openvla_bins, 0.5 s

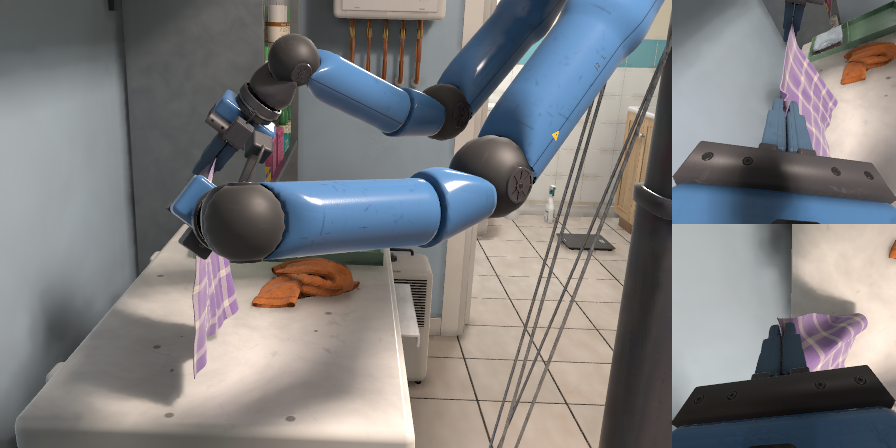R -205 -85 1066, -65 68 35, 76 57 31, 6. L -168 -11 844, -37 -4 93, 73 60 32, 6. Base. Camera 502, 2 -96 -29

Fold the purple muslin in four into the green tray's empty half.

128 135 134 152 143 126 0 130 136 132 133 131 127 0 128 128 128
